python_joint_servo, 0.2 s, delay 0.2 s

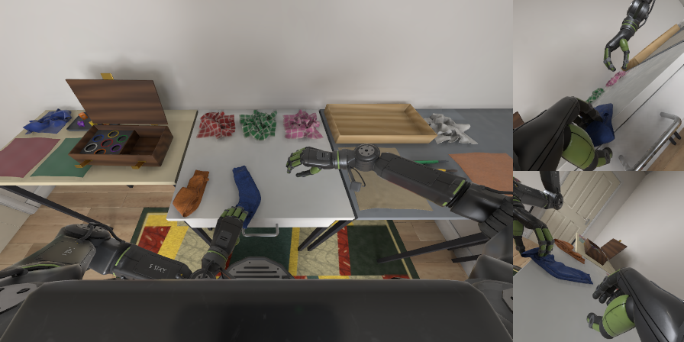R joints 52 60 -75 98 140 -36 -84, 444 -139 852, 12 47 -87, 22 85 49, 24, tips 15 27 124, 21 66 125, 4 67 125, -13 67 122, -27 68 110. L joints 33 39 -114 126 -59 -84 99, 286 50 779, 58 -20 -79, -74 27 -61, 42, tips 15 -18 124, 21 -76 125, 4 -76 125, -13 -76 122, -27 -78 109. Torso joints 400. Base. Head 0 55. Camera 93 -1 1362, 57 0 -82, 0 -100 0
right.servo_j([0.909, 1.041, -1.317, 1.706, 2.439, -0.627, -1.464])
right.gripper.move(0.024)
right.move_thumb(0.015, 0.027, 0.124)
right.move_index(0.021, 0.066, 0.125)
right.move_middle(0.004, 0.067, 0.125)
right.move_ring(-0.013, 0.067, 0.122)
right.move_little(-0.027, 0.068, 0.110)
left.servo_j([0.580, 0.683, -1.995, 2.206, -1.028, -1.474, 1.728])
left.gripper.move(0.042)
left.move_thumb(0.015, -0.018, 0.124)
left.move_index(0.021, -0.076, 0.125)
left.move_middle(0.004, -0.076, 0.125)
left.move_ring(-0.013, -0.076, 0.122)
left.move_little(-0.027, -0.078, 0.109)
torso.move(0.400)
base.move(0.000, 0.000, 0.000)
head.move(-0.002, 0.961)

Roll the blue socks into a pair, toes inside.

right.move_ring(-0.012, 0.067, 0.122)
right.move_little(-0.027, 0.069, 0.110)
left.servo_j([0.570, 0.679, -2.001, 2.177, -1.071, -1.475, 1.752])
left.gripper.move(0.030)
left.move_thumb(0.015, -0.028, 0.124)
left.move_index(0.021, -0.066, 0.125)
left.move_middle(0.004, -0.075, 0.125)
left.move_ring(-0.013, -0.065, 0.122)
left.move_little(-0.027, -0.069, 0.109)
head.move(-0.004, 0.961)
